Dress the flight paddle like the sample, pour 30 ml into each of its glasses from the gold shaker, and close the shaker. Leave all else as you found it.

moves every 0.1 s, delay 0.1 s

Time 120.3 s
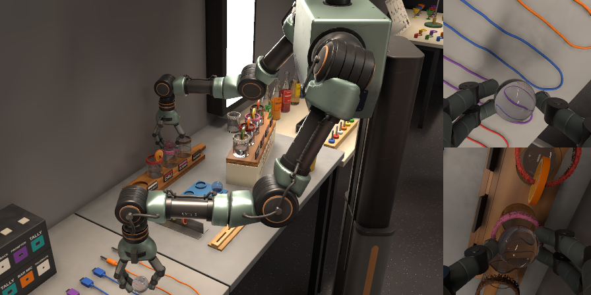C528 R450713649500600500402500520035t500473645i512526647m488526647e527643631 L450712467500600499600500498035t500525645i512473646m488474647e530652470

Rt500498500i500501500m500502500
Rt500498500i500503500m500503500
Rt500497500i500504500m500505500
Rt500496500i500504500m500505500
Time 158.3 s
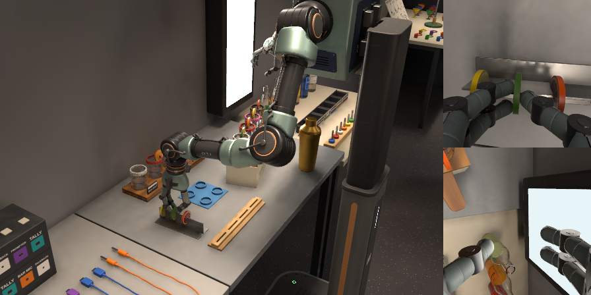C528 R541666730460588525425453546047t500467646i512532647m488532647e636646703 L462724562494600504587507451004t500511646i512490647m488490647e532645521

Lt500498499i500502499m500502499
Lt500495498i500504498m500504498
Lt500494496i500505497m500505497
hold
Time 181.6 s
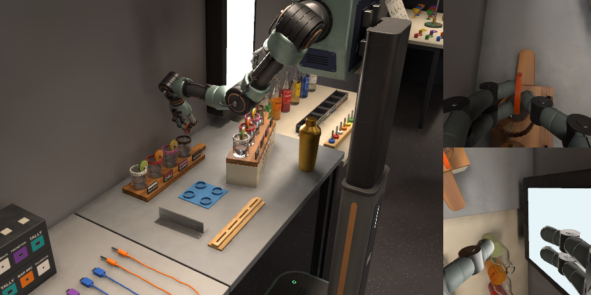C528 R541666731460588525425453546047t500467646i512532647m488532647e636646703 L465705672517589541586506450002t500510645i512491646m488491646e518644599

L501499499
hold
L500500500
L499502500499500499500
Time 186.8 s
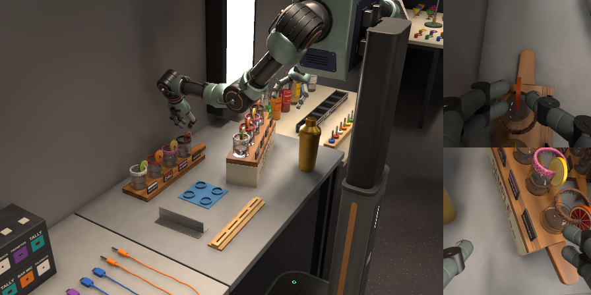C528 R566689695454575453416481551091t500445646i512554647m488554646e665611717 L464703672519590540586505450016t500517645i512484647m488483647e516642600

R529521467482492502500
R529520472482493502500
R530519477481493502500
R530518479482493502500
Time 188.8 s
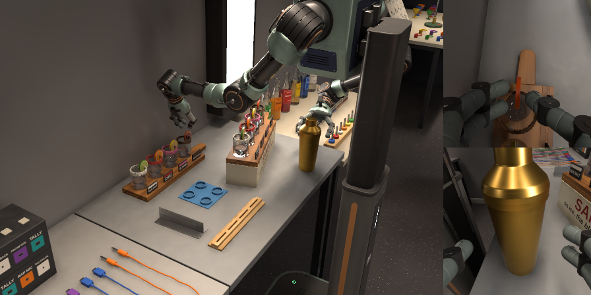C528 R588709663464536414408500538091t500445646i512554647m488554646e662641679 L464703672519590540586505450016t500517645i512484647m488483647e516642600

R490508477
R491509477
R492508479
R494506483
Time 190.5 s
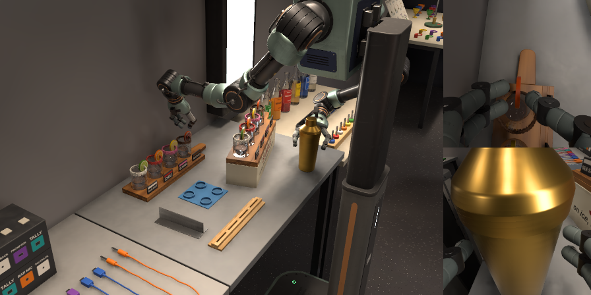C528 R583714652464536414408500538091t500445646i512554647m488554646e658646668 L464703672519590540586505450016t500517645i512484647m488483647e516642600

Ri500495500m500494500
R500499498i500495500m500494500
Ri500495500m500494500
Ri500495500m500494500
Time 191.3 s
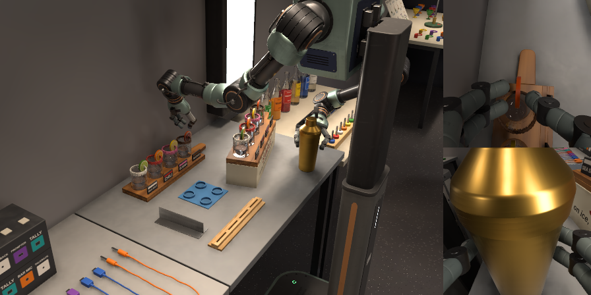C528 R583714651464536414408500538074t500452646i512544646m488543646e658646668 L464703672519590540586505450016t500517645i512484647m488483647e516642600

Rt500504500i500495500
Rt500503500i500499500m500501500
Rt500504500i500501500
Rt500516498i500487499m500487499
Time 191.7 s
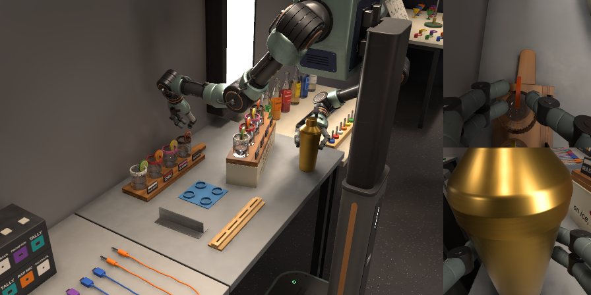C528 R583714651464536414408500538069t500455646i512542647m488542646e658646668 L464703672519590540586505450016t500517645i512484647m488483647e516642600

Rt500532492i500473495m500474495
Rt500544485i500462490m500464491
Rt500543485
Rt500545483i500461488m500463490
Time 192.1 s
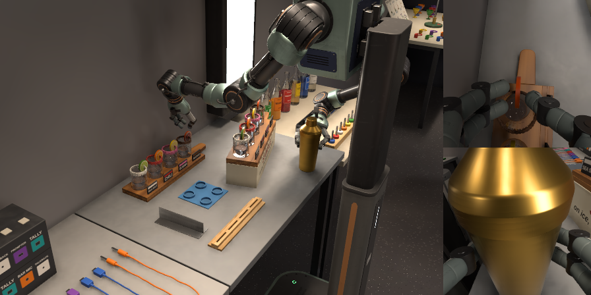C528 R583714651464536414408500538064t500459645i512540647m488539646e658646668 L464703672519590540586505450016t500517645i512484647m488483647e516642600

hold
Ri500461489
hold
hold
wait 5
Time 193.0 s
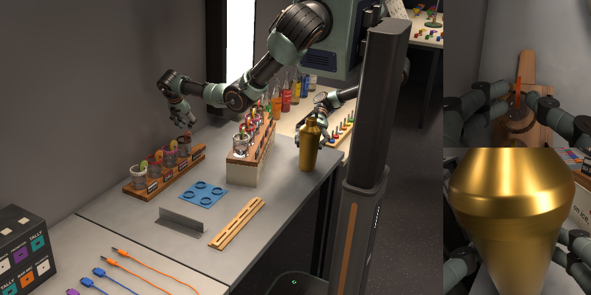C528 R583714651464536414408500538063t500459645i512540647m488540646e658646667 L464703672519590540586505450016t500517645i512484647m488483647e516642600

R500491499 L500494499t500509500i500492500m500492500
R500482499 L501490499t500517500i500483500m500484500
R501477499 L501491499t500516500i500483500m500484500
R501479499
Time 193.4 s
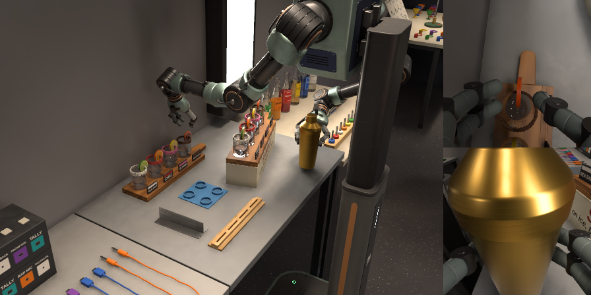C528 R583709651464536414408500538063t500459645i512540647m488540646e661644669 L464701672519590540586505450042t500531646i512471647m488471647e516642600

R501486499
Lt500502500
R500498499
hold
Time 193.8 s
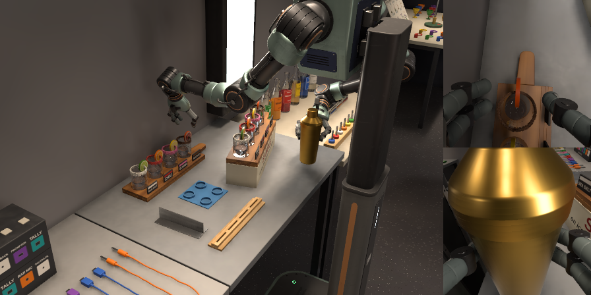C528 R583705651464536414408500538063t500459645i512540647m488540646e663642670 L464701672519590540586505450051t500535645i512466647m488466647e516642600

hold
B498507507
B496519518
B492534531
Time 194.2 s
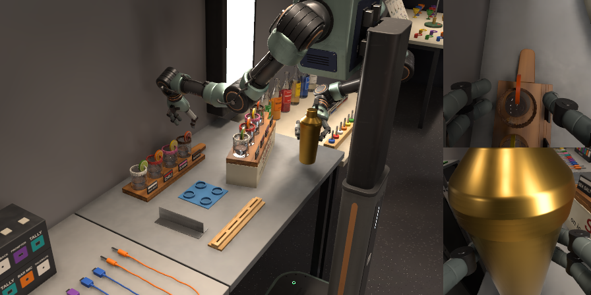C528 R581706650466535413407500536063t500459645i512540647m488540646e660642668 L462701668517590540587504452052t500535645i512466647m488466647e515642595

B489545542
B486555551
B485560556
B485561557
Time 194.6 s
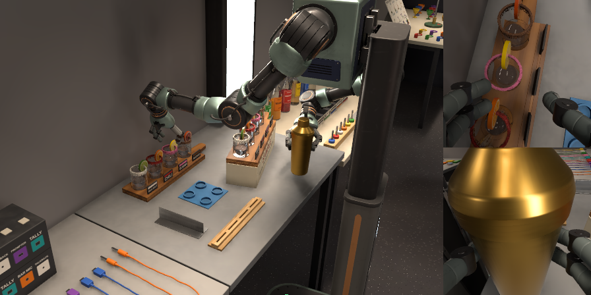C528 R568705623479536409403500523063t500459645i512540647m488540646e645642654 L447701624512590542593504464052t500535645i512466647m488466647e511642562

B485558556
B486554552
B488545543
B491534532
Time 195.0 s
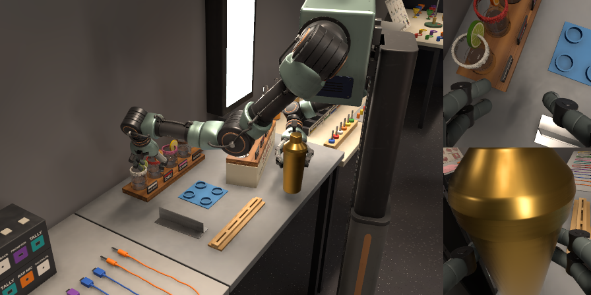C528 R559705596493536407400500508063t500459645i512540647m488540646e630642639 L440701579505590544598505479052t500535645i512466647m488466647e512642527

B495520520
hold
hold
hold
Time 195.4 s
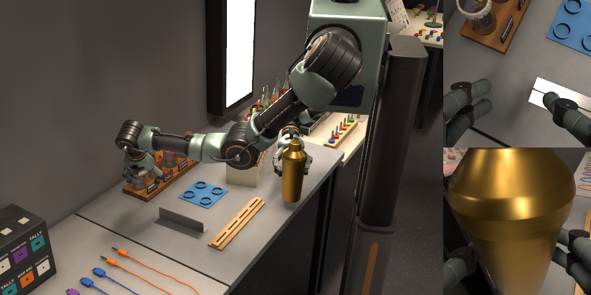C528 R558705590496536407400500504063t500459645i512540647m488540646e627642635 L439701568504590544598505482052t500535645i512466647m488466647e513642520

hold
hold
hold
hold
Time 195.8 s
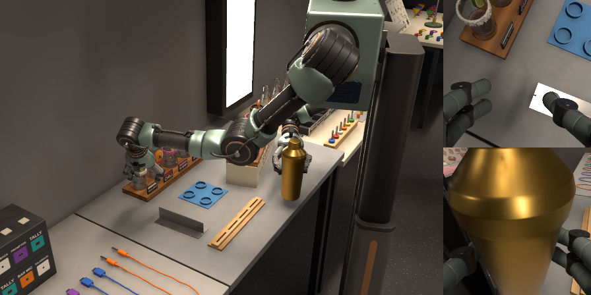C528 R558705591496536407400500504063t500459645i512540647m488540646e627642635 L439701569504590544598505482052t500535645i512466647m488466647e513642520

hold
hold
hold
R491494501503501498500 L502495501498493496500
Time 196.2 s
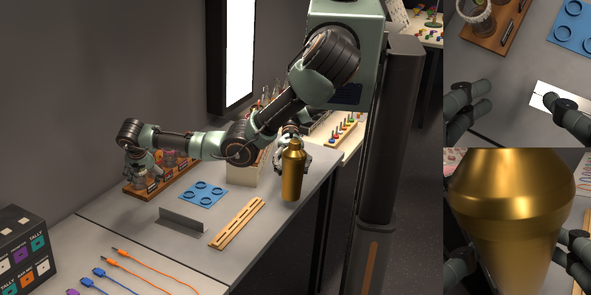C528 R558705590496536407400500504063t500459645i512540647m488540646e627642635 L439701569504590544598505482052t500535645i512466647m488466647e513642520

R479488501506502497500 L502490501496485491500
R465482502508503495500 L502485503494477486500
R457481503510504494500 L503483504493473483500
R451481503510505494500 L503480506492470481500
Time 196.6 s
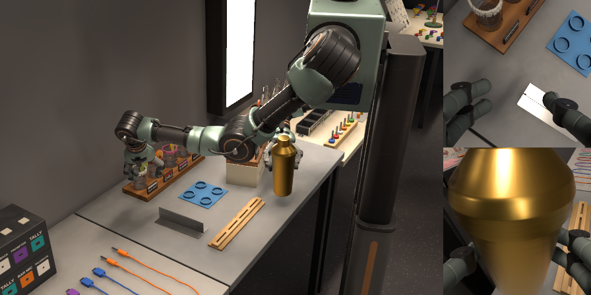C528 R545700592495546411401506509063t500459645i512540647m488540646e622645636 L440696571508592539598486512052t500535645i512466647m488466647e511639523

R449482504510505494500 L503479505491468480500
R449484503510505494500 L503479505491468480500
R449485503509505494500 L503480505492468480500
R448488502508506494500 L503480505492467480500
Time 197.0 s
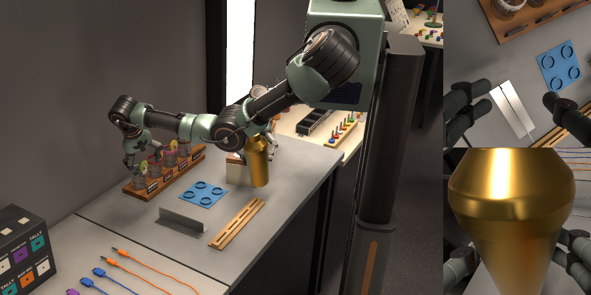C528 R523694594494559419402513517063t500459645i512540647m488540646e605654632 L441687573519592533575465556052t500535645i512466647m488466647e505633526

R449490503508506495500 L503480504491468480500
R448492503508506496500 L503479504491468480500
R448494503508506496500 L503480504492468480500
R448496502508506496500 L504480504492468480500
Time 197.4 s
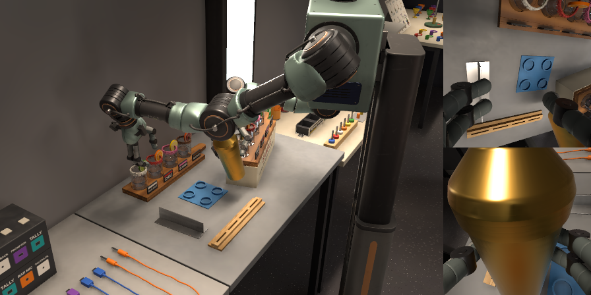C528 R501692596492568427406518527063t500459645i512540647m488540646e584659624 L442680575530589533529458586052t500535645i512466647m488466647e499625527

R447497502508506496500 L504479504491467480500
R447499502508506496500 L504479504491467480500
R447500503509506496500 L505480504491467479500
R451502503509506497500 L504481504492469480500
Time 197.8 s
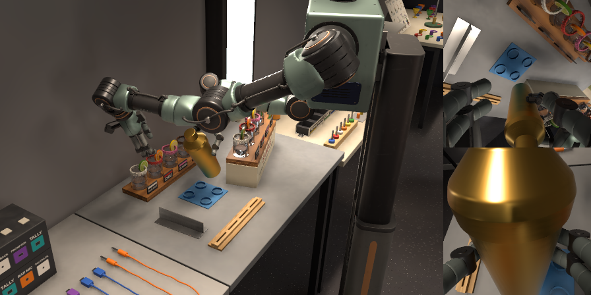C528 R478692597491576436410520537063t500459645i512540647m488540646e561657618 L443671578539584539475469592052t500535645i512466647m488466647e495621526

R455503502509506497500 L504482504493471482500
R466503501507505498500 L504485502494477486500
R477501501505503499500 L504490501496484490500
R490500501 L504494500498492495500
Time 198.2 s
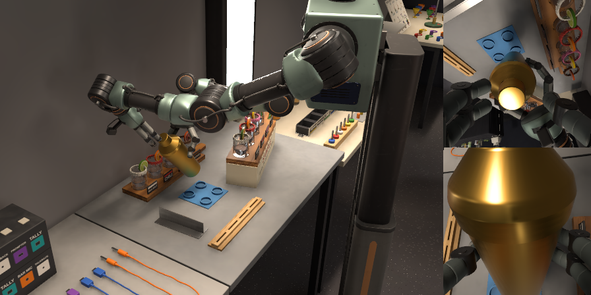C528 R462694598490583445413520545063t500459645i512540647m488540646e546652616 L444666579542579545441486579052t500535645i512466647m488466647e495621525

R498498500
L503498500500500500500
hold
L503500500
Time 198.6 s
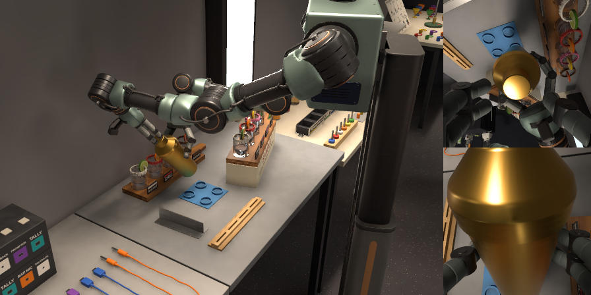C528 R461694598490583445413519546063t500459645i512540647m488540646e546651615 L444665580542578546439487578052t500535645i512466647m488466647e495621525

L506505504499500501500
L510511509
L513516512498500501500
L513517512
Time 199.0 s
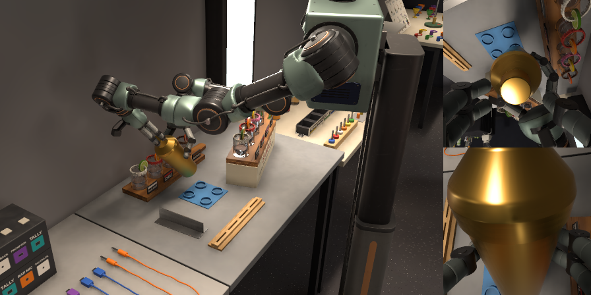C528 R461694598490583445413519546063t500459645i512540647m488540646e546651615 L447670583541580545439488578052t500535645i512466647m488466647e498623527

L511514509
Rt500544484i500461488 L508510505
L504504502
hold
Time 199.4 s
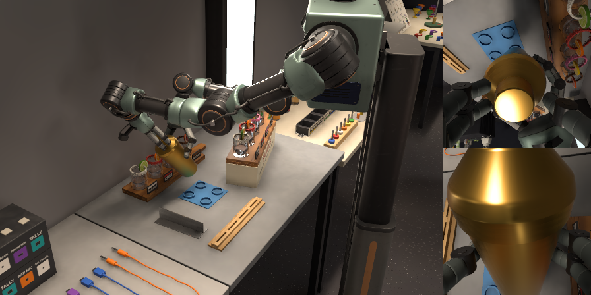C528 R461694598490583445413519546063t500459645i512540647m488540646e546651615 L450675586541580544439488578052t500535645i512466647m488466647e500625529

hold
hold
hold
hold
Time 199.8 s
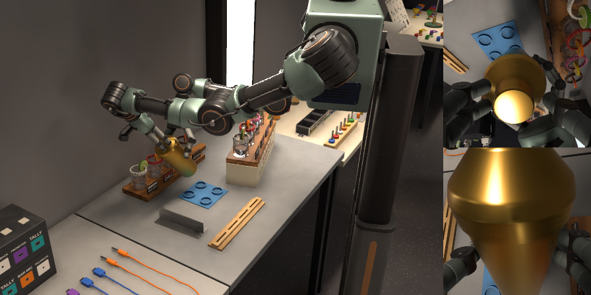C528 R461694598490583445413519546063t500459645i512540647m488540646e546651615 L449675586541580544439488578052t500535645i512466647m488466647e500624529

hold
L503499498
hold
hold
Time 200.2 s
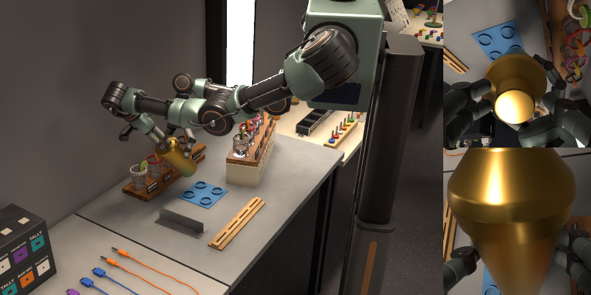C528 R461694598490583445413519546063t500459645i512540647m488540646e546651615 L450675586541580544439488578052t500535645i512466647m488466647e500625529

hold
Lt500495500i500505500m500505500
hold
Lt500495500i500505500m500506500
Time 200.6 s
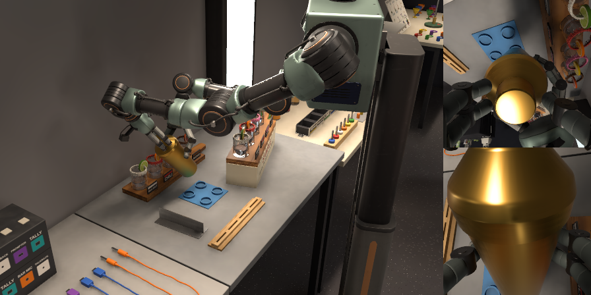C528 R461694598490583445413519546063t500459645i512540647m488540646e546651615 L450675586541580544439488578046t500532646i512469647m488469647e500625529

Lt500495500i500505500m500506500
Lt500495500i500505500m500506500
Lt500495500i500505500m500506500
Lt500495500i500505500m500501500
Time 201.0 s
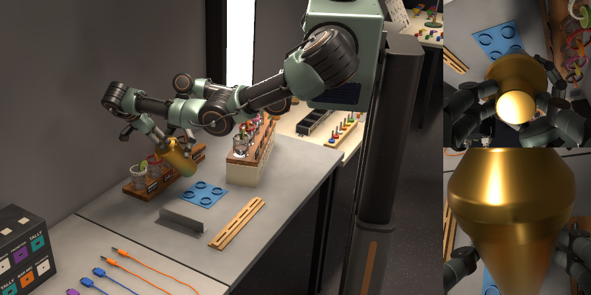C528 R461694598490583445413519546063t500459645i512540647m488540646e546651615 L450675586541580544439488578036t500527646i512474647m488474647e500625529

Lt500500499i500506500
Lt500484495i500512497m500514496
Lt500470486i500523491m500526490
Lt500469486i500523490m500525490
Li500524490m500525490
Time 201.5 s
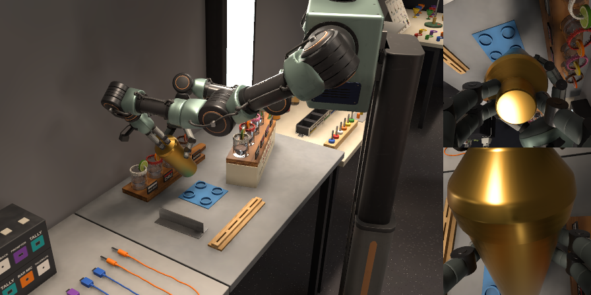C528 R461694598490583445413519546063t500459645i512540647m488540646e546651616 L450675586541580544439488578031t500524645i512476647m488477647e500625529

Lt500467484i500527489m500528489
Lt500463481i500530487m500531487
Lt500460478i500533485m500534485
hold
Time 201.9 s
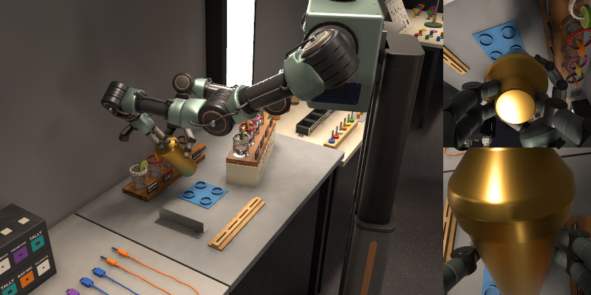C528 R461694598490583445413519545063t500459645i512540647m488540646e546651616 L450675586541580544439489578030t500524645i512476647m488477647e500625529

hold
R501498499500501500500
hold
hold
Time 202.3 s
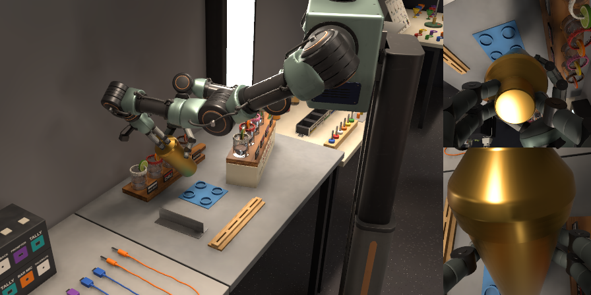C528 R461694598489583445413519546063t500459645i512540647m488540646e546651615 L450675586541580544439489579030t500523645i512476647m488477647e500625529

hold
hold
R502499500 L502498499
R502500501 L501497499
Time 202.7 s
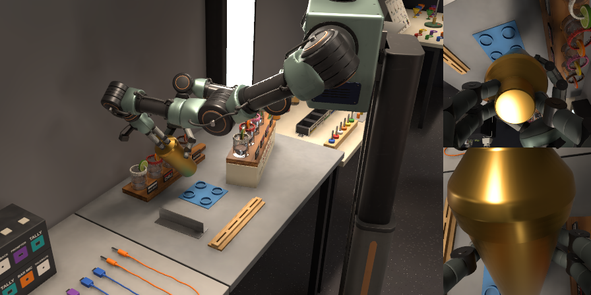C528 R461694598489583445413519546063t500459645i512540647m488540646e546651615 L450675586541580544439489579030t500523645i512476647m488477647e500625529

R503501502 L501496498
R504503503 L500495498
R505505504 L499494497
R506507504 L498492495
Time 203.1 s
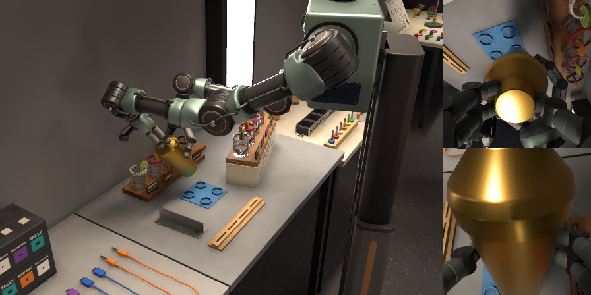C528 R461694598489583445413519545063t500459645i512540647m488539646e546652616 L450674586541580544439488578030t500524645i512476647m488477647e500625529

R507509505 L497491494
R508511506 L496489493
R504503502
hold
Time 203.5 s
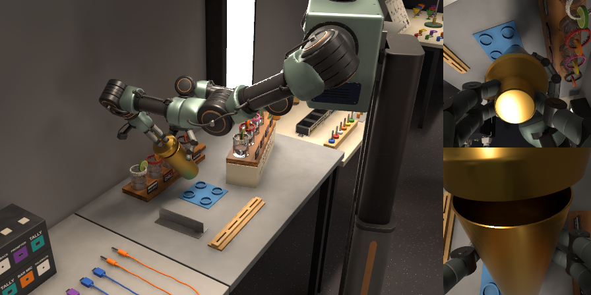C528 R463698600489583445413519546063t500459645i512540646m488539646e548652617 L449672584541580544439488578030t500523645i512476647m488477647e499624528

hold
hold
hold
hold
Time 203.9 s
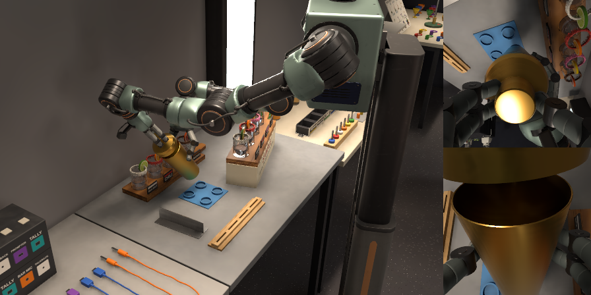C528 R463698600489583445413519546063t500459645i512540646m488539646e548652617 L449672584541580544439488578030t500523645i512476647m488477647e499624528

hold
hold
R501498499
hold
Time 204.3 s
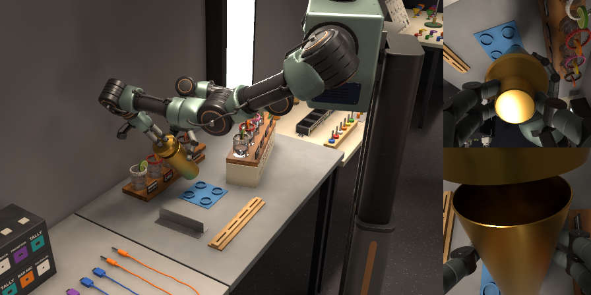C528 R463698600489583445413519546063t500459645i512540646m488539646e548652617 L449672584541580544439488578030t500523645i512476647m488477647e499624528

hold
hold
hold
hold
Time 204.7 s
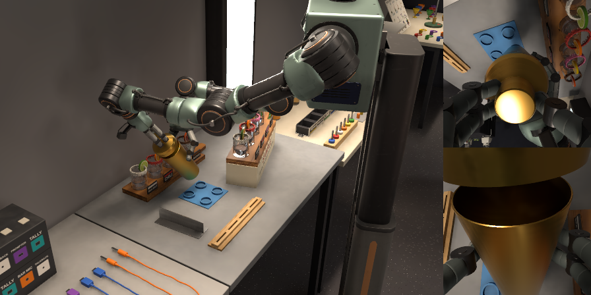C528 R463698600489583445413519546063t500459645i512540646m488539646e548652617 L449672584541580544439488578030t500523645i512476647m488477647e499624528

hold
hold
L499499491502499500500
L498502482503498500500
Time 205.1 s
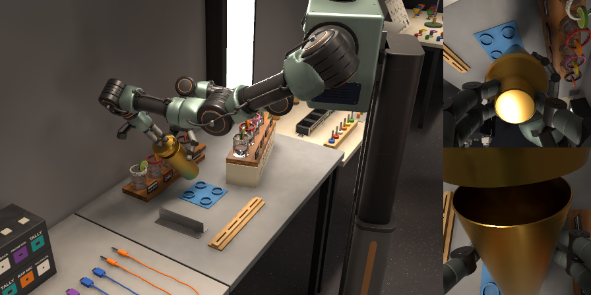C528 R463698600489583445413519546063t500459645i512540646m488539646e548652617 L449672584541580544439488578030t500523645i512476647m488477647e499624528

L499515472506496500500
L502527467508494500500
R499498498499504498500 L504536463510492499500
R496499498498509497500 L504537463510492499500
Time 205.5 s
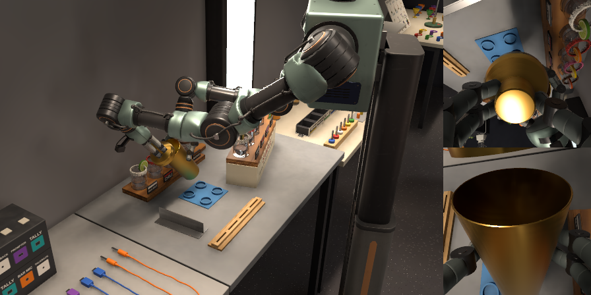C528 R463698600489583445414520546063t500459645i512540646m488539646e548652617 L448680573538575554433481572030t500523645i512476647m488477647e504635517

R492501499497514496500 L504539462510492500500
R490503499496518495500 L503537464510492500500
R488503499495522494500 L503537465509493500500
R487503498494524494500 L503532468509494500500
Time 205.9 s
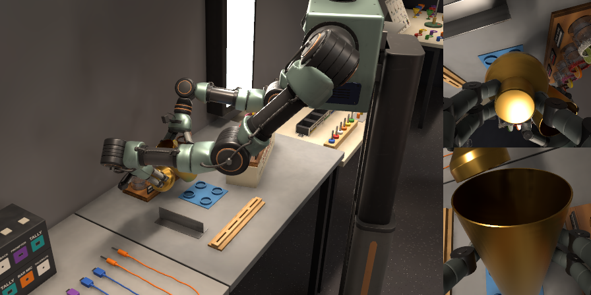C528 R459699599482581444427528563063t500459645i512540646m488539646e548652617 L449696558531566568426472561030t500523645i512476647m488477647e508642503

R486503497493524494500 L503525475507495500500
R487503498493524493500 L503517483504496500500
R487503498494524493500 L502507492502498500500
R487503499494524493500
